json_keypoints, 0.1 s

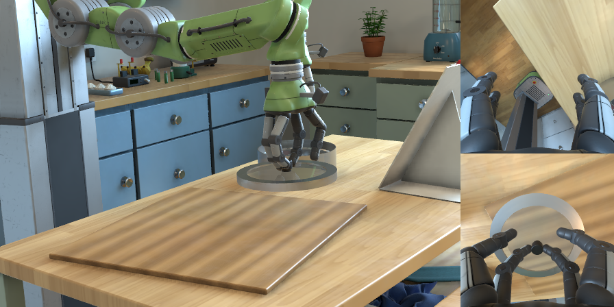R 678 -243 118, 5 -2 -100, -33 -94 0, 60, tips 18 -38 139, 18 38 139, -18 16 149, -18 -17 149. L 432 360 127, -1 0 -100, 69 -73 0, 126, tips 18 74 147, 18 -74 147, -18 -74 147, -18 74 147. Base. Camera 1224 -1503 446, -46 86 -22, 89 46 -5
{"right": {"points": [672.2, -241.0, 238.2, 691.2, -205.4, 118.3, 664.5, -281.1, 118.4], "thumb": [18.4, -38.4, 139.0], "index": [18.4, 37.8, 138.6], "middle": [-18.4, 15.8, 148.9], "ring": [-18.4, -16.9, 149.0]}, "left": {"points": [432.9, 359.5, 247.1, 482.4, 306.6, 126.8, 382.0, 412.7, 127.5], "thumb": [18.4, 74.0, 146.6], "index": [18.4, -74.1, 146.5], "middle": [-18.4, -74.1, 146.5], "ring": [-18.4, 74.1, 146.5]}, "base": [0.0, 0.0, 0.000]}

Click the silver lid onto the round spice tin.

{"right": {"points": [659.4, -211.0, 240.3, 678.3, -175.4, 120.3, 651.7, -251.2, 120.5], "index": [18.4, 38.1, 138.6], "middle": [-18.4, 3.5, 145.0], "ring": [-18.4, -4.0, 144.8]}, "left": {"points": [432.3, 359.9, 247.1, 482.0, 307.0, 126.8, 381.5, 413.0, 127.4]}, "base": [0.1, 0.1, 0.000]}
